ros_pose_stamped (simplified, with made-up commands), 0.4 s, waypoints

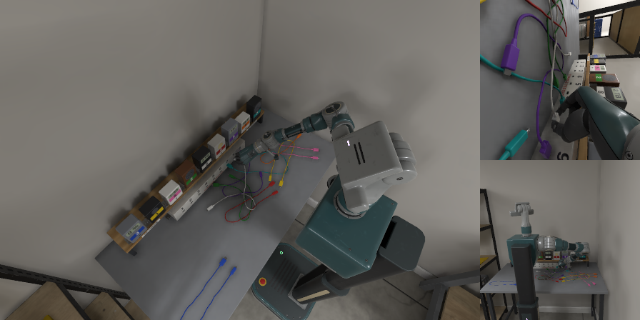R 566 -206 38, 69 6 -72, -7 100 1, 4, tips 16 33 124, 17 58 126, 6 45 63, -10 43 56, -22 42 51. Base. Camera 120 353 1119, 34 -44 -83, -79 -61 0
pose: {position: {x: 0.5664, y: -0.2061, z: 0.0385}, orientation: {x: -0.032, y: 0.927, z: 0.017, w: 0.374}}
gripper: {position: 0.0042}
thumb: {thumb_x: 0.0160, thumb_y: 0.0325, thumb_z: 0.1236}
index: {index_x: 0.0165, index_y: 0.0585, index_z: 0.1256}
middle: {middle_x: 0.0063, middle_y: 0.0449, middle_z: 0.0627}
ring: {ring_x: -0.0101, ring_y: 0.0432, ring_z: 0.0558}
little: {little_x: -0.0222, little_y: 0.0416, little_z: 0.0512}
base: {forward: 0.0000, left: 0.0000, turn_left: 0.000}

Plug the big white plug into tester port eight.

pose: {position: {x: 0.5764, y: -0.2077, z: 0.0389}, orientation: {x: -0.056, y: 0.925, z: -0.008, w: 0.375}}
gripper: {position: 0.0000}
thumb: {thumb_x: 0.0196, thumb_y: 0.0658, thumb_z: 0.1078}
index: {index_x: 0.0231, index_y: 0.0242, index_z: 0.1068}
middle: {middle_x: 0.0062, middle_y: 0.0450, middle_z: 0.0627}
ring: {ring_x: -0.0102, ring_y: 0.0434, ring_z: 0.0556}
little: {little_x: -0.0213, little_y: 0.0411, little_z: 0.0513}
base: {forward: 0.0001, left: 0.0000, turn_left: 0.000}
